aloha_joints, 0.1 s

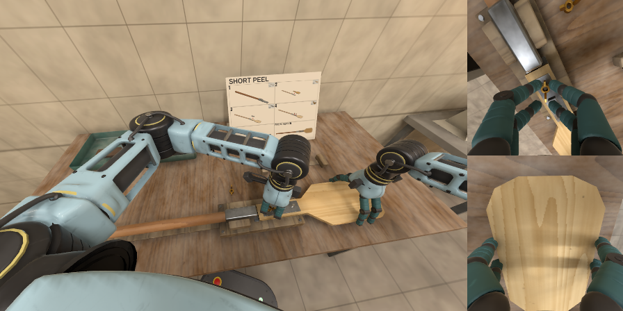R joints 105 57 -120 103 -86 71 18, 470 -280 861, 0 0 -100, -90 -43 0, 112, tips 19 -74 125, 19 77 124, -19 77 123, -19 -75 125. L joints 82 15 -86 110 -97 94 92, 348 -27 907, 0 0 -100, 100 -5 0, 9, tips 19 13 131, 19 -12 131, -19 -13 131, -19 13 131. Torso joints 660. Base. Head 17 49. Camera 128 22 1357, 63 20 -75, 30 -96 0
[1.425, 0.262, -1.508, 1.917, -1.700, 1.638, 1.599, 0.08, 0.019, 0.013, 0.131, 0.019, -0.012, 0.131, -0.019, -0.013, 0.131, -0.019, 0.013, 0.131, 1.831, 1.001, -2.095, 1.796, -1.501, 1.245, 0.307, 1.00, 0.019, -0.074, 0.125, 0.019, 0.077, 0.124, -0.019, 0.077, 0.123, -0.019, -0.075, 0.125, 0.660, 0.000, 0.000, 0.000, 0.301, 0.852]

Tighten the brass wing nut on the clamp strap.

[1.405, 0.261, -1.531, 1.912, -1.728, 1.619, 1.636, 0.01, 0.019, 0.009, 0.131, 0.019, -0.006, 0.131, -0.019, -0.008, 0.131, -0.019, 0.008, 0.131, 1.828, 1.004, -2.097, 1.798, -1.505, 1.238, 0.309, 1.00, 0.019, -0.044, 0.133, 0.019, 0.035, 0.134, -0.019, 0.032, 0.133, -0.019, -0.045, 0.133, 0.660, 0.000, 0.000, 0.000, 0.301, 0.852]
